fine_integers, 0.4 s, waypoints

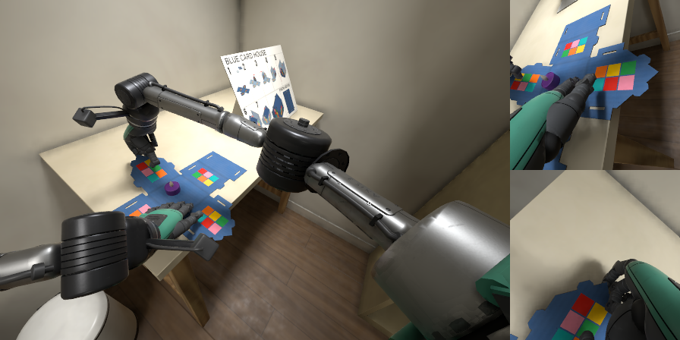R 653 56 867, -21 -11 -97, 85 48 -24, 34, tips 16 13 111, 15 80 111, 6 44 74, -10 40 66, -22 39 60. L 391 14 835, -4 3 -100, -93 36 5, 30, tips 56 -104 75, 27 -144 97, 4 -153 102, -18 -145 97, -40 -122 86. Base. Camera 174 -36 1229, 66 -35 -66, -39 -92 8
65330,5595,86739,-15143,-25884,3112,3373,1555,1323,11077,1505,8024,11149,599,4367,7427,-985,3978,6586,-2152,3868,5975,39101,1443,83507,17699,-25751,-722,2968,5555,-10370,7463,2663,-14359,9670,445,-15317,10245,-1765,-14480,9726,-3981,-12244,8551,0,0,0

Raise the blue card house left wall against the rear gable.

63054,4066,90550,-15897,-26191,1672,2847,1597,1765,10631,1472,8064,11028,599,4373,7481,-985,4078,6586,-2052,3868,5975,39055,1668,83086,17610,-25555,-1162,2717,5564,-10371,7455,2726,-14415,9632,228,-14815,10757,-1773,-14499,9681,-4018,-12289,8524,1,-2,1
